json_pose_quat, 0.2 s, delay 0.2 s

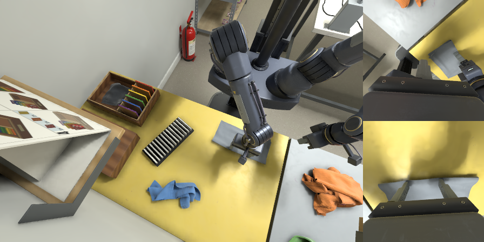R 452 61 20, 0 0 -100, -1 -100 0, 79. L 360 244 143, -10 -18 -98, 71 -70 6, 0. Base. Camera 740 -70 801, -36 -21 -91, -43 90 -4
{"right": {"position": [0.452, 0.061, 0.020], "rotation": [0.000, -1.000, 0.003, 0.000], "gripper": 0.079}, "left": {"position": [0.360, 0.244, 0.143], "rotation": [0.065, 0.919, 0.381, -0.080], "gripper": 0.000}, "base": [0.000, 0.000, 0.000]}

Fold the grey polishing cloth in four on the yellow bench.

{"right": {"position": [0.452, 0.061, 0.017]}}
